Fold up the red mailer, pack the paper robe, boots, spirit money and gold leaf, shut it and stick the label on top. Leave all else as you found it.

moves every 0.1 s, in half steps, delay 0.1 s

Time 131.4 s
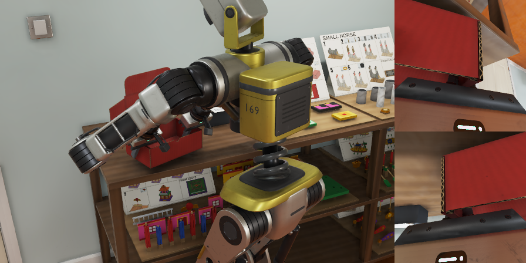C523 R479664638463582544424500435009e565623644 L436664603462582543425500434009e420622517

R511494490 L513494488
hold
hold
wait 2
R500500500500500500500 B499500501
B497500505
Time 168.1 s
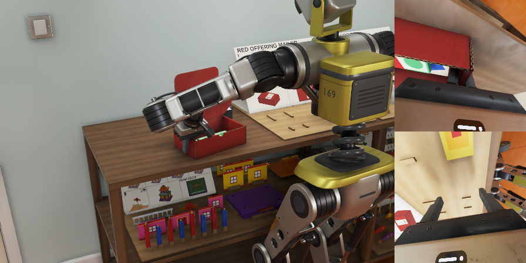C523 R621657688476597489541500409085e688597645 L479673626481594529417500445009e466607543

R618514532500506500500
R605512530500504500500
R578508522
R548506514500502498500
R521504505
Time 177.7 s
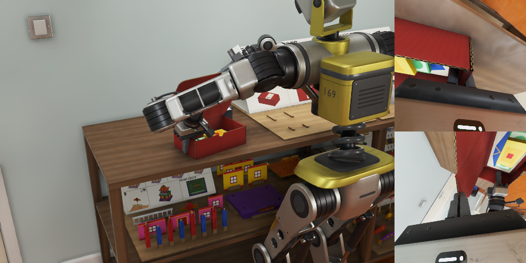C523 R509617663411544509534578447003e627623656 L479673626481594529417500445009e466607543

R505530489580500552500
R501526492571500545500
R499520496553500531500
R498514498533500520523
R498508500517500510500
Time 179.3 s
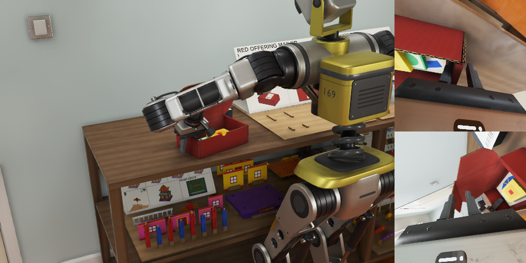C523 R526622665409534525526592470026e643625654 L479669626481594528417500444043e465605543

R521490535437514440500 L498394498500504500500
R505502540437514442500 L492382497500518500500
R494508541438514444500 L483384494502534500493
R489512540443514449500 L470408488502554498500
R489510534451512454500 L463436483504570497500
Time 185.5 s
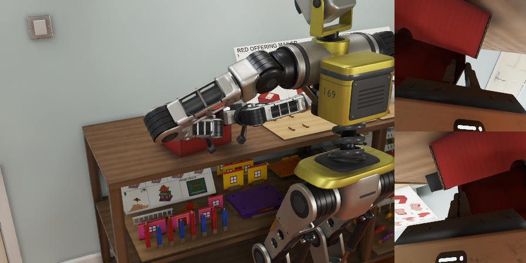C523 R512652655451529582413493451002e604630642 L472652628443530577421508439022e468608528

L509482462484516504500
L520484457485506496500
L508486456487500492500
L482488460485500492515
L462486473473508498500
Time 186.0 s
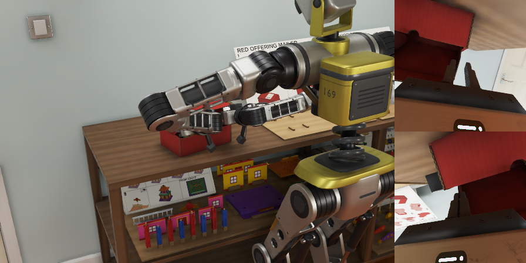C523 R512652655451529582413493451002e604630642 L473647617450540577416500446022e467591519

L456482486460518503500
L454478492452522505500
L457476494450524505513
L470474504452530507500
L486470512454536506500
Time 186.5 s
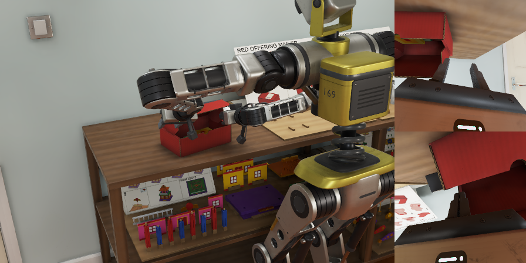C523 R512652655451529582413493451002e604630642 L463643614460564566409482462050e468579514

L492470517454538504500
L495466523452542505513
L504458532446552503500
L515452538440562502509
L541460551439568496500e481562658
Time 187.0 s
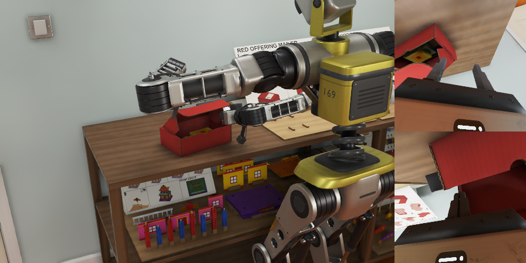C523 R512652655451529582413493451002e604630642 L460633619477587544405470509063e465587524

L571474559440568492504e496540676
L598494565450562487500e509508666
L614512565459554481503e520482643
L618522563463550481500e528462627
L611526557467544482500e539460622
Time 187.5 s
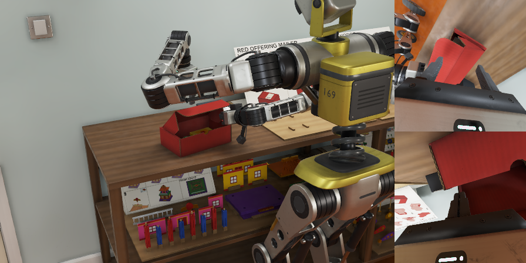C523 R512652655451529582413493451002e604630641 L480628635501600505428498569079e465594565

L574540540478528487500e531474578
R500502500498500500520 L535550519489514493500
L509536505
hold
hold
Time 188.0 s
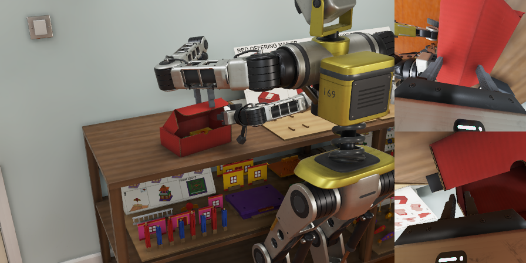C523 R512652655451530582413493451022e604630641 L497637643509598485447518583079e471590583

R502498498500498500500
R511492490503494492500
R524484481504490483500e513488520
R530482470498492484500e512490516
R533484463490496489500e511500507
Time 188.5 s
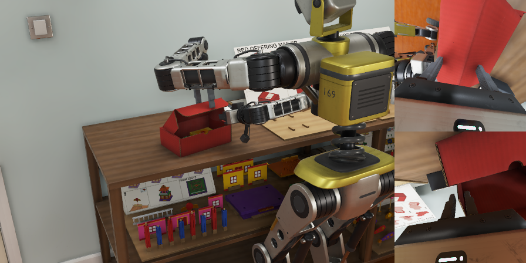C523 R515650653449532580415498447022e605629644 L497637643509598485447517583079e471590583

R540486480486500490500e519502509
R543488506486496484515e532494524
R533496538485472462500e552464557
R524504555484442440519e564428580
R516506560483426432500
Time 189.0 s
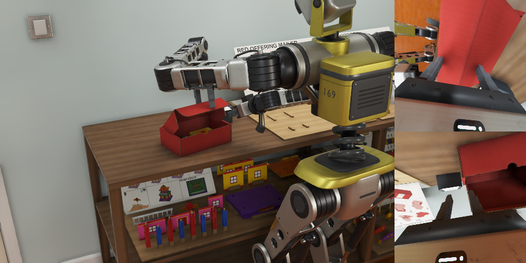C523 R525647653449554567426511434050e617621655 L497637643509598485447517583079e471590583

R509506553481420434517 L500502500
R489508536481420452500
R470512520480420469500
R463514511479422479516
R463512509477424483500e458468502
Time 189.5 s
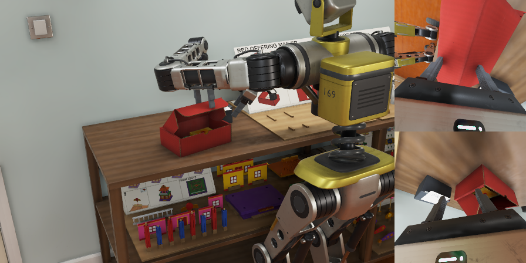C523 R524650663450584522489519402069e622605665 L497637643509598485446517583079e471590583

R467512509479426483505e438478490
R464520499483436490500e429494480
R458534488488448498500
R468538488492468501500
R487532492498486500500
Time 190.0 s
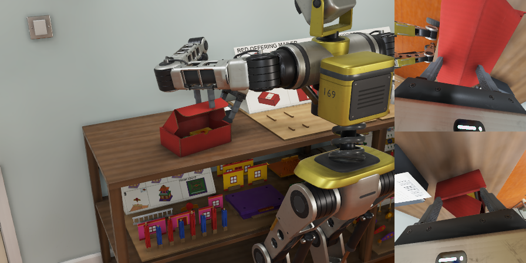C523 R514655664460589478549501413090e606602661 L497638643509598485446517583079e471590583

R498524498
R500522500
R500526500
hold
hold
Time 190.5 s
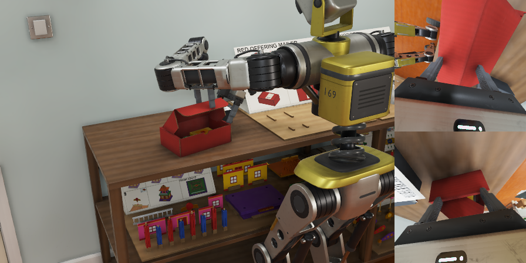C523 R512658663460588474554500416090e603603659 L497637643509599486447517583079e471590583

hold
L496512501504500501496
L496522501509500505489
L494528503520500513500
L495526505531500522478
L495524505538500525500
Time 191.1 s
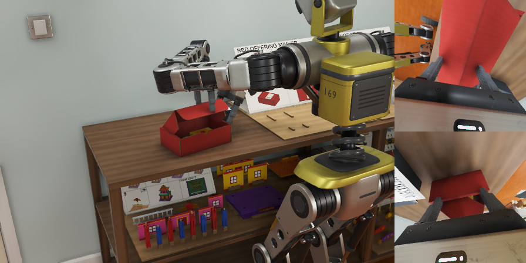C523 R512658663460588474554500416090e603604659 L497641643502600496446504584079e469592577

L495520505538500525471
L495518507536500523500
L497518506533500522494
L495516507531500518500
L495516507527502517500
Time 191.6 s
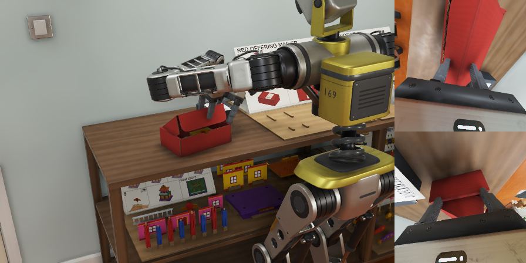C523 R512658663460588474554500416090e603604659 L497646644481594529449465579046e466595568

L496520503522500515500
L498524500520500513500
L500528498520500513500
L500528498518500512500
L500520500511500507500e501508494
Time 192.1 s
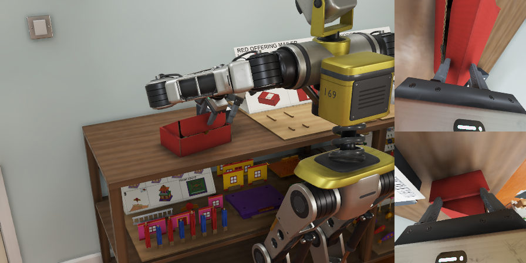C523 R512658663460588474555500416090e603604659 L497650643470583547455444570046e466600563

hold
hold
hold
R500520500 L503512490469498480523e504504512
R500512500 L511518476440498462500e508502527
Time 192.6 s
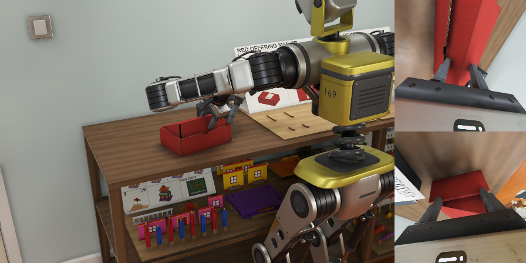C523 R512658663460588474555500416090e603603659 L498652643468581550456441568047e466600563

R502504500 L511518480442500462500e509496533
R504496501 L507516491460502471500
R511486507 L503520495471500480500
R516480512 L502520500478500487500
R520482515 L500522500485500492500
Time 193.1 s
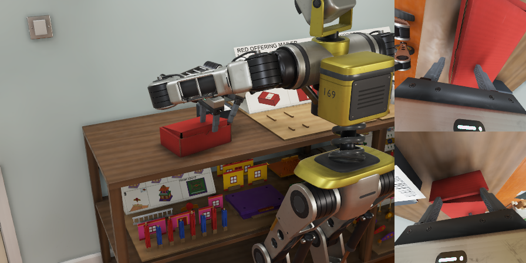C523 R512657663461588475554500416090e604603660 L499656639493599512446486583070e467600570

R520488511 L500520500491500495500
R513494508 L500514500
hold
hold
hold
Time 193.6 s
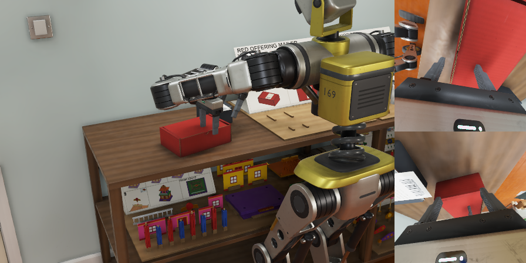C523 R516654666461589475554500416090e608602662 L500659639497600505446494584069e469601572

hold
hold
R498504500
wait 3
R506494503523506509470 L484476502501500494494
R511488507549512517460 L469452506505500489475
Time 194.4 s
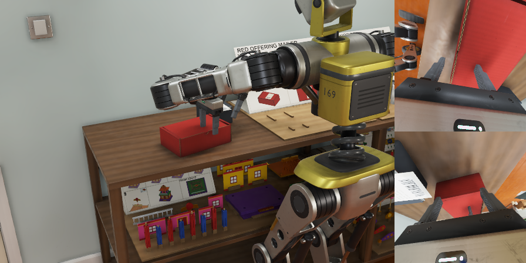C523 R516654666460589477553502416090e610601663 L500659639497600505446495584066e468600571

R513488518564516522460e558472526 L449454511508500485500
R511494533568518523483 L439474512509502481500
R510498541568518523482 L431484514509500479482
R508500541568516525500e514518498 L433484513509500479500
R504504542568514525500 L433484513511500478500
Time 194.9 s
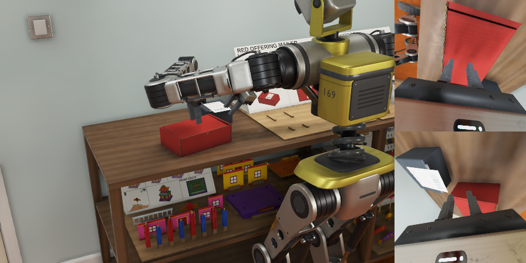C523 R519652673445576535535559428031e620600666 L484650642514598512445498584027e465597564

R500508540564512525500 L437486513509500481493
R496514531552506523500 L449490509508500485500
R493514521539502517500 L465492507507500489500
R495508511521500509500 L480496503503500494500
L494498501
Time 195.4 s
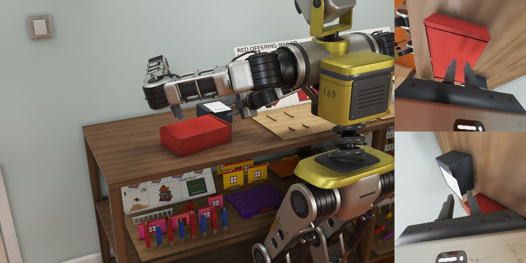C523 R519655681437542566518590460031e620610662 L472647645528594519445500584020e465597563

hold
hold
R500502500
hold
R497502506502500502500
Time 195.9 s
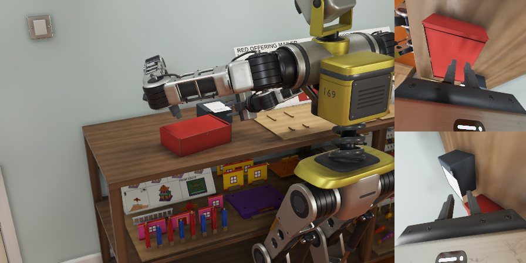C523 R519655681437539567517591463031e620612662 L471647645529594519446500584020e465597563

R494504517506502501500
R492506527508502503500
R488504532506500503497e488498498
R488502530505500503500e488496500
R491500523504500501500
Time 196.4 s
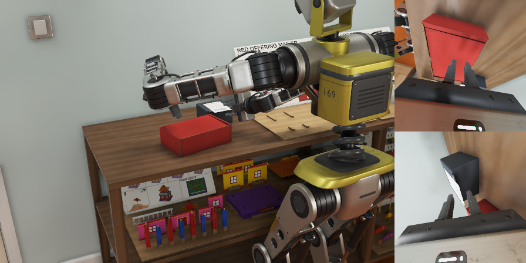C523 R517656686436534569515593467029e619612661 L471647645529594519445500584020e465597563

R494500513
R497498506
hold
R500500500500500500473
hold
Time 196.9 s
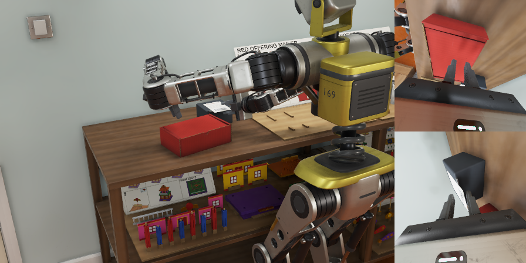C523 R516656690436533570514594469028e617612661 L471647645529594519445500584020e465597563

hold
R502506498
hold
hold
R505500489
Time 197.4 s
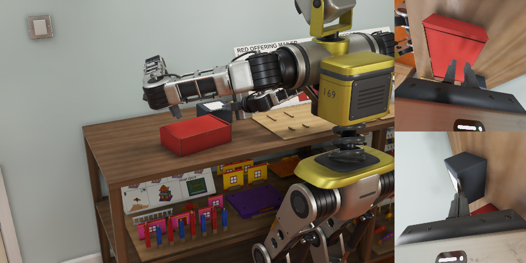C523 R516656690436532570513594470000e617612661 L471647645529594519445500584020e465597563

R508490483
R512464472
R508442473
R492442455500498500500
R475452435500494500500e476482501
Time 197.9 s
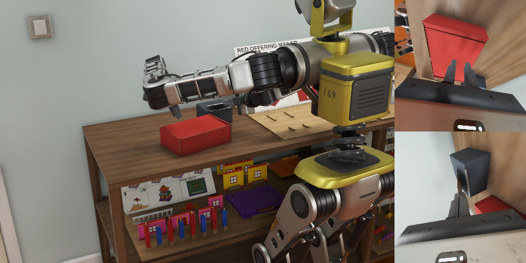C523 R517647684436533570514594469000e620609663 L471647645529594519445500584020e465597563

R459472419500490500500e458492492
R450492414500488500500e449506481
R446504413500488500500e442514472
R446502415500490500500e441512470
R448502418500490500500e445512467
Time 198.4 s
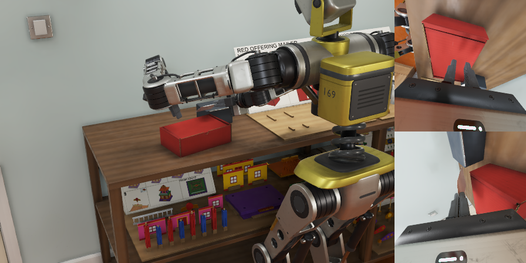C523 R505643662430533563517594470000e609609659 L471647645529594519445500584020e465597563

R456502427500490500500e453510468
R468500446500492500500e466506476
R479500467500494500500e478504485
R490500485e491502493
R497500494e498500498
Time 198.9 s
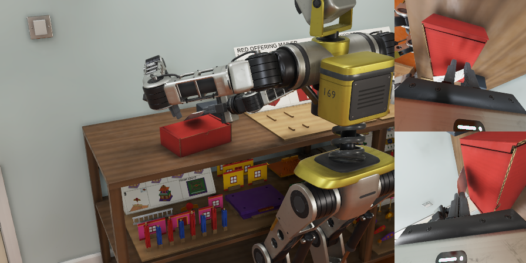C523 R496643648426533558519594472000e598611653 L471647645529594519445500584020e465597563

hold
hold
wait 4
R500498502
hold
R500500500
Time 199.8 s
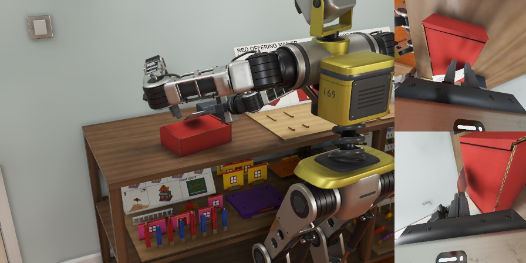C523 R496643647425533558519594471000e597611652 L471647645529594519445500584020e465597563

hold
R500504498 L505502503500500500510
R502512498 L514504510
R503524495 L523508519
R505534493 L528510526
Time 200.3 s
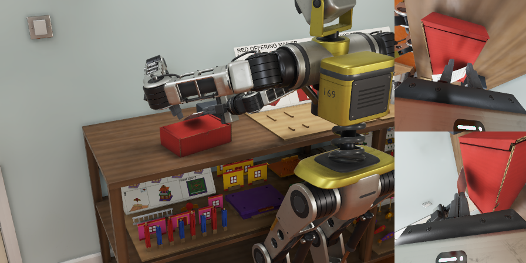C523 R496644647425533558519594471000e597611652 L472647646529594519445500584030e465597564

R507540489 L535512532
R507540489 L543518536
R505534491 L547524536e515510532
R503522494 L545530530e514510528
R503510495 L531534520e511512521
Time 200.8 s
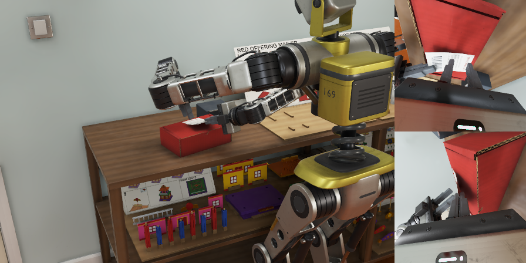C523 R497654645425533558519594471000e598617649 L484652655529594518445500584030e469600573

R502504500 L518536512
L506528503
hold
hold
hold
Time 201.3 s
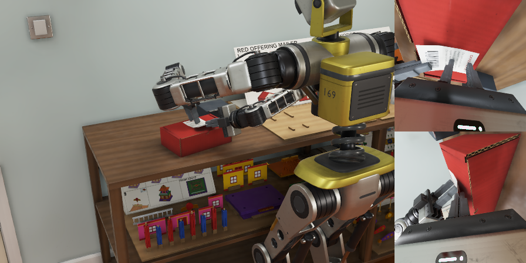C523 R498655645426533558519594471000e598618649 L487657657529594519445500584029e470602575

R500494498500500502512 L502514500
R500492498 L502516500
R506492487
R515496474e500498500
R524500466 L502514498
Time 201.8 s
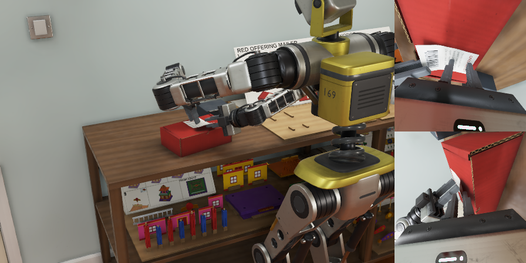C523 R498653643425532558518594471012e598618649 L487657657529594519445500584029e470602575

R527498462500500500513 L502510498
R536494465498500498500 L505496493
R540492470495500497520 L510484484
R540484484495500497500 L523478464
R536482495497500496515 L533484449
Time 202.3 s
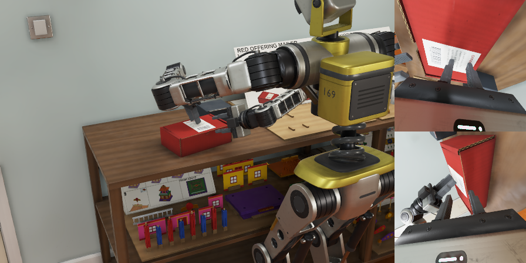C523 R506652635426534558519593470045e601619649 L488656656529594519445500584030e469601573

R529484504 L528502456
R519490507e512490513 L517516473
R509494505e505492507 L508524487
R502498502e501496504 L503526495
L500518498
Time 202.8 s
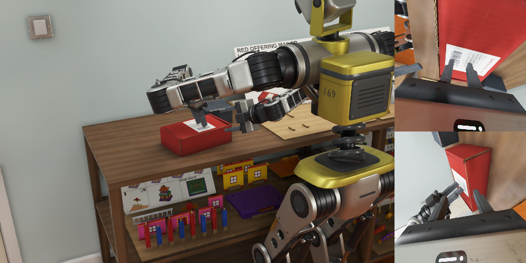C523 R513648634426536557521593469060e605617653 L494657646529594519445500584029e467602565

L500512500
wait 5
R498502502
hold
hold
hold
R503494506494500497503 L500492500
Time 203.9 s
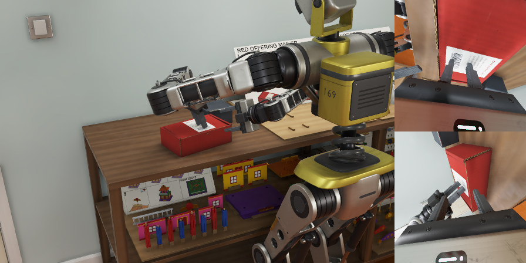C523 R513648635426535557521593469060e605617653 L494657647529594519445499584029e467602565

R510484511489500493509 L497468496498500500514
R516474514484500490500 L482442484
R520466515482500488505 L465430466500500500517
R521462517480500487500 L449432453
R521464519478500485505 L444442447500500498514
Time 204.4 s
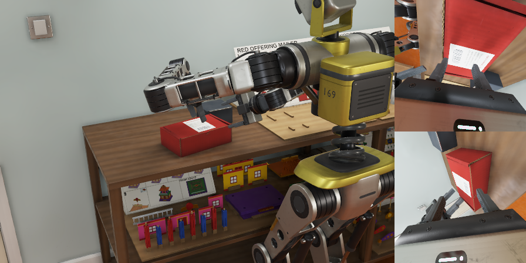C523 R516643637429546553526587459074e608613657 L490647643528594519445500584060e465598561

R521466517480500487500 L447448449
R518468516482500488500 L451454454500500500505
R514476510487500492500 L465466464
R509486507491500495500 L479478479
R505494503 L491492491498502500500
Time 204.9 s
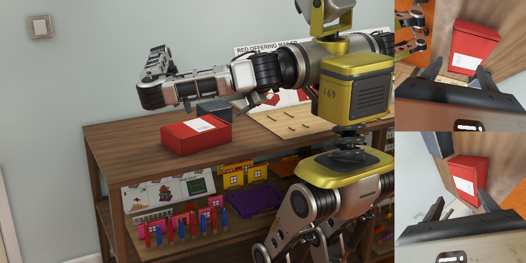C523 R521635641435562543536576445079e613606662 L477634631529594519445499584079e462592548

R500498502 L496498499
hold
hold
hold
hold
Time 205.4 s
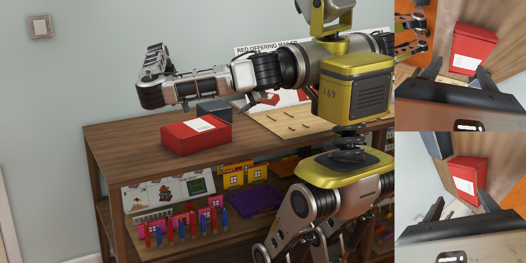C523 R522634642435563542536574444079e614606663 L475633629529594518446500584079e462591548

hold
hold
hold
hold
hold
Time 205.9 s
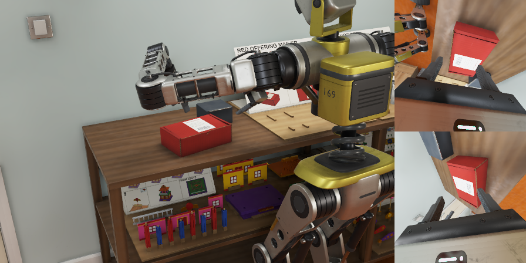C523 R522634642435563542536575444079e614606663 L475633629529594518446500584079e462591548

done
